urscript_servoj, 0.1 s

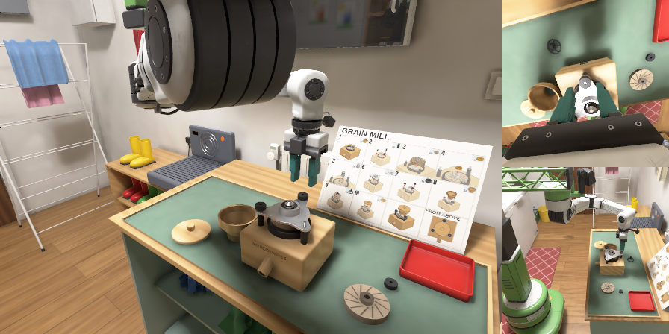R joints -71 81 95 112 -79 -88 141, 736 96 214, 0 0 -100, -4 -100 0, 40. Torso joints 428. Camera 149 -194 516, 73 57 -38, 61 -79 -3
servoj([-1.2437, 1.4051, 1.6580, 1.9552, -1.3734, -1.5354, 2.4613])
rq_move(146)
set_torso([0.428])

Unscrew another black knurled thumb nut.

servoj([-1.2439, 1.4003, 1.6629, 1.9519, -1.3673, -1.5320, 2.4634])
